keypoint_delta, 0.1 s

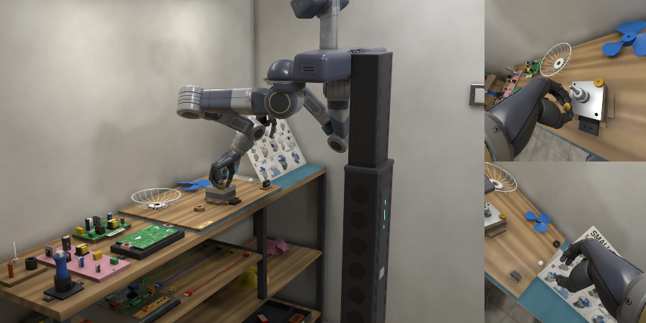R 88 434 2172, 0 100 0, -94 0 35, 29, tips 15 25 124, 24 69 125, 6 69 125, -10 41 66, -21 39 59. L -81 565 1904, 1 100 0, 100 -1 9, 16, tips 16 -32 124, 24 -62 124, 7 -63 125, -10 -40 61, -21 -40 55. Base. Camera 1476, 0 24 97, 100 2 0

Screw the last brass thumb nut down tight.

R500500500504500498496500501t500500500i500500501m500500500r500500500l499500500 L500500499492501513509501489t500499500i500501500m500501500r500500500l500500500 B500500500
